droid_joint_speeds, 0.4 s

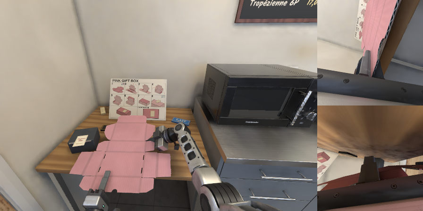R joints 41 -3 8 52 46 -71 84, 636 -78 46, 42 73 -54, -90 27 -33, 0. L joints 26 31 -76 81 -90 -54 46, 515 103 23, 95 -27 17, 16 -6 -99, 2. Torso joints 419. Base. Camera 129 -21 522, 87 -21 -45, -23 -97 0

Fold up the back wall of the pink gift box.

[0.07, -0.01, 0.01, 0.13, -0.06, -0.40, 0.56, 1.00, -0.02, 0.03, 0.03, 0.07, 0.17, 0.13, -0.14, 1.00, 0.000, 0.000, 0.000, 0.000]
